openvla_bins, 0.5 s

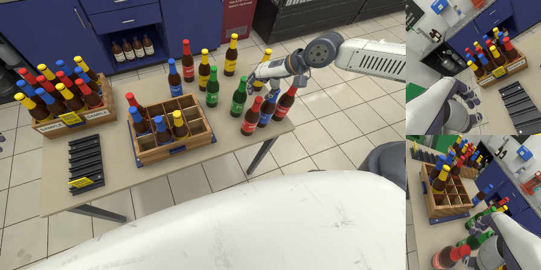R 193 -142 642, 0 49 87, -87 -42 24, 41, tips 15 19 124, 24 75 125, 6 75 125, -10 40 66, -22 39 60. L -531 23 483, 0 49 87, 51 75 -42, 13, tips 15 -33 125, 24 -61 126, 7 -61 126, -10 -40 66, -21 -39 59. Base. Head -20 61. Camera 745, 0 -49 -87

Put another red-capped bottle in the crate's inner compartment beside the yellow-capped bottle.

134 128 130 128 128 128 108 128 128 128 128 128 128 128 128 128 128 128 128 128 128 128 128 128 128 128 128 128 35 128 128 128 128 128 128 128 128 128 128 128 128 128 128 128 128 128 128 128 128
